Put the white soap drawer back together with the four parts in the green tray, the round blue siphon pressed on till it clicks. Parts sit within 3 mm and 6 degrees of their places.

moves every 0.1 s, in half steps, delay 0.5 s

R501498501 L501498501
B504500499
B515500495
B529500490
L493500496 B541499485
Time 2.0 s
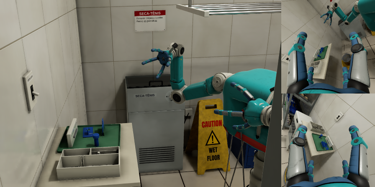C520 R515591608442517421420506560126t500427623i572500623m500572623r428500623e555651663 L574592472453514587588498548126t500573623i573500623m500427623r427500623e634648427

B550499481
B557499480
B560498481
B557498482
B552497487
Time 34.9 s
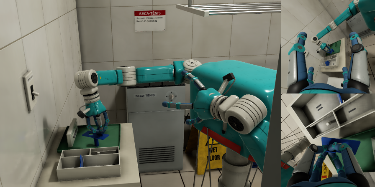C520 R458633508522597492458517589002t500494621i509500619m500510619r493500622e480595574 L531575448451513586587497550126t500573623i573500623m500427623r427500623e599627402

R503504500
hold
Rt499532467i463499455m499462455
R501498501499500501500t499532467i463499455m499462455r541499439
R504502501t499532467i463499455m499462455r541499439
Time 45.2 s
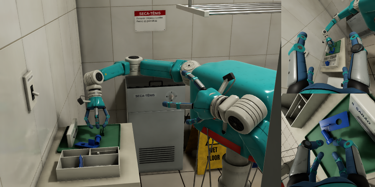C520 R449644541510587451488550586035t500476623i525500623m500524623r475500623e487597625 L531575448451513586587497550126t500573623i573500623m500427623r427500623e599627402

R501496501
Rt500503500i496500500m500496500r504500500
Rt500504500m500495500r505500500
Rt500504500i495500500m500494500r505500500
Rt500504500i495500500m500495500r505500500
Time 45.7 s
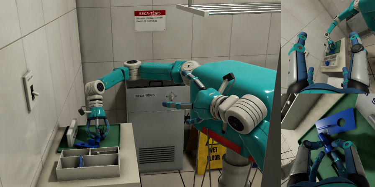C520 R450653537509587451488550586031t500478622i522500622m500522623r478500622e486601622 L531575448451513586587497550126t500573623i573500623m500427623r427500623e599627402

Rt500505500i499500500m500494500r505500500
Rt500499500i501500500m500494500r505500500
Rt500501499i498500499m500498499r502500499
Rt500505497i491500496m500493496r507500496
Rt500508497i487500495m500490494r511500494
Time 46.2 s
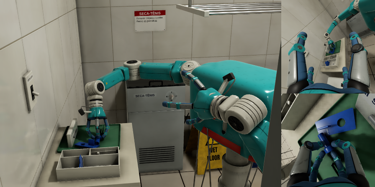C520 R450653537509587451488550586025t500480623i520500623m500518623r481500623e486601622 L531575448451513586587497550126t500573623i573500623m500427623r427500623e599627402

Rt500509497i486500494m500489494r512500494
Rt500508497i486500494m500488494r513500494
Rt500508496i485500493m500487493r514500493
Rt500508496i483500492m500486493r514500492
R501496501t500509496i482500491m500485492r515500492
R501480501
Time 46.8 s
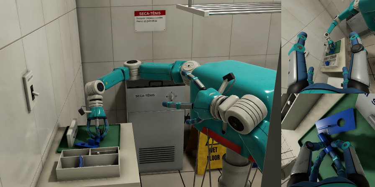C520 R450653537509587451488550586018t500483622i519500623m500514623r484500623e486601622 L531575448451513586587497550126t500573623i573500623m500427623r427500623e599627402

R501460501
R501456499504494507500r516500492
R503464500510488513500
R504474499513486515500
R504480499514484517500
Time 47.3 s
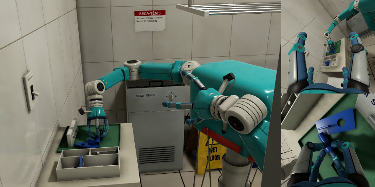C520 R450652537509587451488550586015t500485622i519500623m500514622r485500623e486601622 L531575448451513586587497550126t500573623i573500623m500427623r427500623e599627402

R504484499516484518500
R504486499516484518500
R504488499516482518500
R504490501517482520500
R504490501517482520500
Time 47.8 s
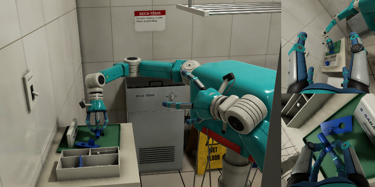C520 R450644537505590457478543588014t500485622i518500623m500513622r485500623e485596621 L531575448451513586587497550126t500573623i573500623m500427623r427500623e599627402

R504490499517480520500
R506492497517480520500
R506492500517480520500
R506492500517480520500
R506492500519482521500
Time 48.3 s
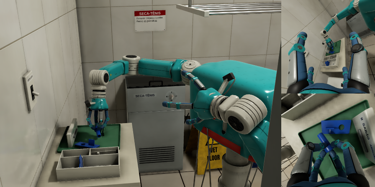C520 R450642537495596471458524587014t500485622i518500623m500513622r485500623e484593617 L531575448451513586587497550126t500573623i573500623m500427623r427500623e599627402

R506494500520480522500
R504494499517478522500
R506494500517480522500
R506494500519480521500
R507494499520478522500
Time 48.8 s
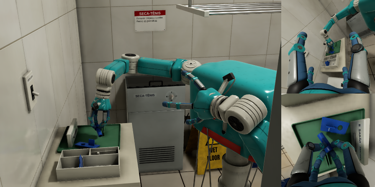C520 R451640537481597485440501580014t500486622i518500623m500513622r485500623e483590614 L531575448451513586587497550126t500573623i573500623m500427623r427500623e599627402

R506496500520478522500
R506496500519480521500
R506496500519480521500
R506496500519478524500e498492490
R506498500519478524500
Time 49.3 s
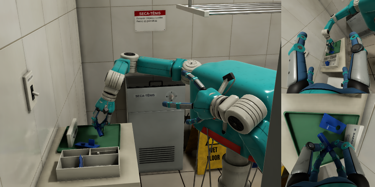C520 R451639537463593496428474565014t500486622i518500623m500513622r485500623e482588610 L531575448451513586587497550126t500573623i573500623m500427623r427500623e599627402

R506498500519480521500
R507500501519480521500
R506498500520480522500
R506500500520478522500
R506502500519478521500
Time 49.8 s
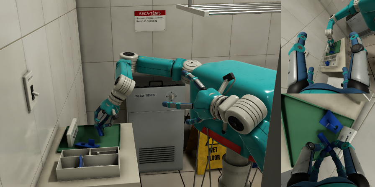C520 R452639537445583503425449542014t500486622i518500623m500513622r485500623e481587607 L531575448451513586587497550126t500573623i573500623m500427623r427500623e599627402

R504506501516482521500
R504512501513486515500
R504516501509492508500
hold
hold
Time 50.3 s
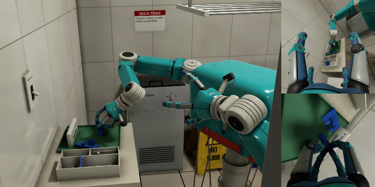C520 R453639537428569504432428516014t500486622i518500623m500512622r485500623e481587605 L531575448451513586587497550126t500573623i573500623m500427623r427500623e599627402

R501498501
hold
R501498501500498500500
hold
R501498501500500503500
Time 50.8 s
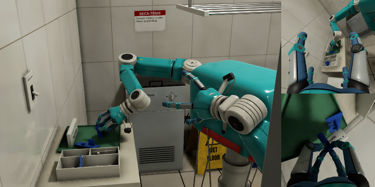C520 R453642537420560502440420502013t500486622i518500623m500512622r485500623e480589603 L531575448451513586587497550126t500573623i573500623m500427623r427500623e599627402

R503500500501502507500
R503504500503502511500
R503506500504502516500m500487493r516500491
R504504501503502514500
R503502500503502511500e497498480
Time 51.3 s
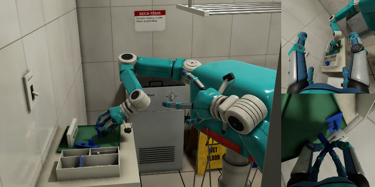C520 R453642537420560501440420501013t500486622i518500623m500512622r485500623e480589604 L531575448451513586587497550126t500573623i573500623m500427623r427500623e599627402

R503502500
R501504501500500503500e498490487
R500506503e500490492
R501506501e501492490
R503506500e500494492
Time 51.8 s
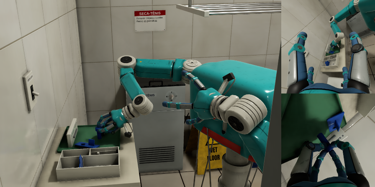C520 R453644537414552504448414500013t500486622i518500623m500512622r485500623e479592600 L531575448451513586587497550126t500573623i573500623m500427623r427500623e599627402

R501504501e500492494
R501506501e500494492
R501506501e500502494
R501496501
hold
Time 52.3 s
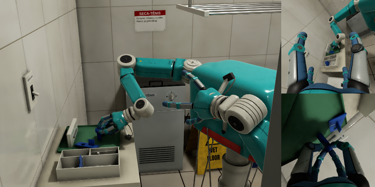C520 R453646537413549505451413499012t500486622i517500622m500511622r485500622e479589597 L531575448451513586587497550126t500573623i573500623m500427623r427500623e599627402

hold
hold
hold
hold
Rt500506497i488500494m500491495r513500493
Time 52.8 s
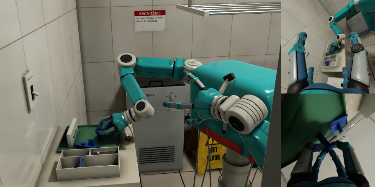C520 R454647537413549505451413500012t500486622i516500622m500512622r485500622e479588596 L531575448451513586587497550126t500573623i573500623m500427623r427500623e599627402

Rt500502499i495500498m500496498r505500498
Rt500499500i501500500m500501500r499500500
Rt500498500i502500500m500502500r498500500
Rt500497500i503500500m500503500r497500500
Rt500496500i504500500m500504500r496500500
Rt500488501i511500500m500514501r488500500
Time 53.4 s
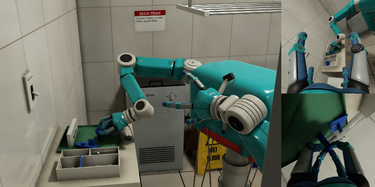C520 R453647537413549505451413500012t500486622i517500622m500512622r485500622e479588596 L531575448451513586587497550126t500573623i573500623m500427623r427500623e599627402

Rt500489501i509500500m500514501
Rt500491501i507500500
hold
Rt500498500m500503500r498500500
hold
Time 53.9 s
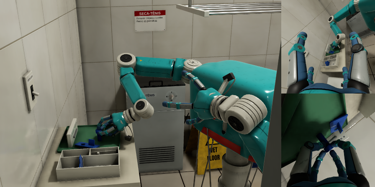C520 R453647537413549505451413500020t500482622i521500623m500516622r481500623e479588596 L531575448451513586587497550126t500573623i573500623m500427623r427500623e599627402

R503496500
R514490500e501488487
R530482498e501472482
R537476497497504497500e503466477
R534476497493508493500e504466482
R517476494486516486500e504474493
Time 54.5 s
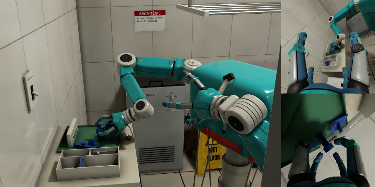C520 R453647537413549505451413500045t500471623i529500623m500529623r471500623e479588596 L531575448451513586587497550126t500573623i573500623m500427623r427500623e599627402

R501482493477522478500
R487486490471528472500
R482488490470530471500t500503500i498500500m500498500r503500500 L501496501
R480488489469530469500t500504500i496500500m500496500r504500500
R479488490469530469500t500504500r504500500
